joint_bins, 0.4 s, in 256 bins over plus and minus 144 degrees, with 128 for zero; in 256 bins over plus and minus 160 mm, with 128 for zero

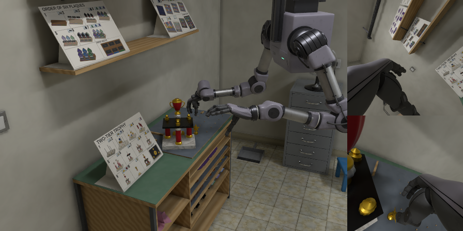R joints 3 16 82 -15 -67 65, 458 -466 174, -1 3 -100, 52 -85 -3, 43, tips 15 18 124, 23 75 125, 5 77 125, -11 40 65, -27 38 59. L joints -30 12 136 0 -20 0, 420 286 427, 76 4 -65, -65 20 -73, 96, tips 15 12 123, 26 -105 124, 5 -106 125, -16 -106 122, -40 -102 103. Torso joints 681. Base. Camera 630 1498 975, -2 -92 -38, -100 4 -4

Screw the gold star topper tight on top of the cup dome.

127 128 120 127 139 128 118 127 121 128 128 131 129 128 131 129 128 127 130 128 128 129 128 128 128 128 128 128 255 128 128 128 128 128 128 128 128 128 128 128 128 128 128 128 128 128 128 128
